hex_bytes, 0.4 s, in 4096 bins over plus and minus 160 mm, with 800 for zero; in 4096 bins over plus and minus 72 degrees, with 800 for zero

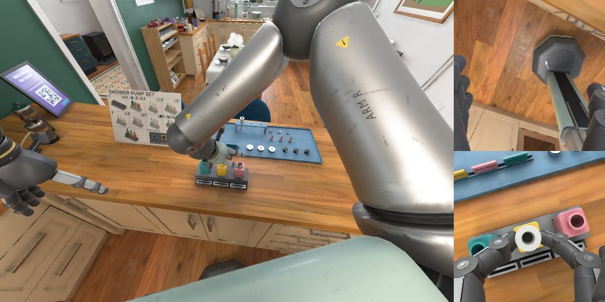R -21 481 402, 22 82 53, 94 -3 -35, 15, tips 0 -19 144, 23 87 141, 0 14 146, -23 87 141. L -391 349 165, 0 100 0, 98 0 22, 126, tips 0 76 145, 23 -74 147, 0 -74 147, -23 -74 147. Base. Camera 1588, 0 75 67, 100 0 0

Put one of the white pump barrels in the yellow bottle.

7007FB966800800800FF38008008008008008008008008008008008007FD8037FE800800800000800800800800800800800800800800800800800800800
